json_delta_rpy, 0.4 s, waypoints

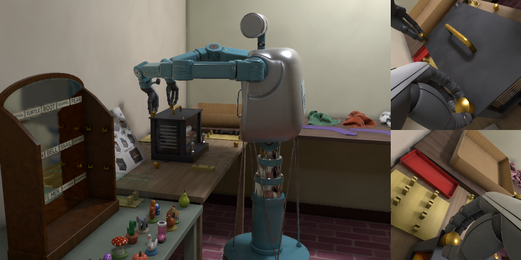R 577 -142 248, 5 20 -98, -20 -96 -21, 19, tips 12 28 124, 25 59 125, 8 65 125. L 579 141 248, 2 20 -98, 3 98 20, 17, tips 17 -29 124, 24 -65 125, 5 -56 124. Base. Camera -250 2172 644, 28 -94 -22, -96 -28 0

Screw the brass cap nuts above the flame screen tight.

{"right": {"position": {"x": -4.7, "y": 0.9, "z": 0.1}, "rotation": {"roll": 0.2, "pitch": 0.3, "yaw": -0.1}, "grip": 0.07, "thumb": {"thumb_x": -0.1, "thumb_y": -1.2, "thumb_z": 0.1}, "index": {"index_x": -0.1, "index_y": 1.2, "index_z": 0.1}, "middle": {"middle_x": 0.5, "middle_y": 0.8, "middle_z": 0.0}}, "left": {"position": {"x": -5.4, "y": -0.1, "z": 0.1}, "rotation": {"roll": 0.4, "pitch": 0.4, "yaw": -0.5}, "thumb": {"thumb_x": -0.1, "thumb_y": 1.2, "thumb_z": 0.0}, "index": {"index_x": -0.1, "index_y": -1.1, "index_z": 0.0}, "middle": {"middle_x": -0.1, "middle_y": -1.0, "middle_z": 0.1}}, "base": {"forward": -0.1, "left": 0.0, "turn_left": 0.0}}
